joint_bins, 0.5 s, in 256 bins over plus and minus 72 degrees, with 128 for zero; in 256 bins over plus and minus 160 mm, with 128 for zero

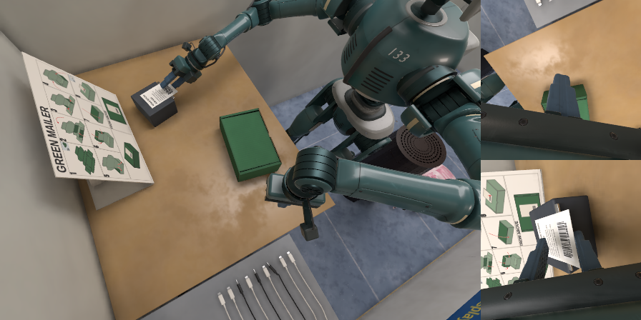R joints 48 47 -51 89 -152 51 -60, 655 -306 89, 80 -2 -60, -58 -23 -78, 38. L joints 123 43 -122 89 -66 83 -82, 502 260 229, 0 0 -100, 86 -50 0, 0. Torso joints 427. Base. Camera 683 326 766, -22 -35 -91, -92 39 7

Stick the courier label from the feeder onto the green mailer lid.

128 129 128 130 129 129 128 1 128 128 128 128 128 128 128 0 128 128 128 128
